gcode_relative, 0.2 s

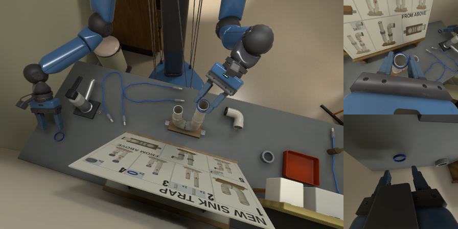R 595 -573 63, 70 -5 -72, 8 100 0, 59. L 627 38 278, 50 -58 -64, -76 -65 0, 40. Base. Camera 850 -79 767, -37 3 -93, 6 100 0

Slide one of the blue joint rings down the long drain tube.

T2 G91 G1 X-2.2 Y0.6 Z1.7 A0.3 B-3.4 C0.0 S40.0
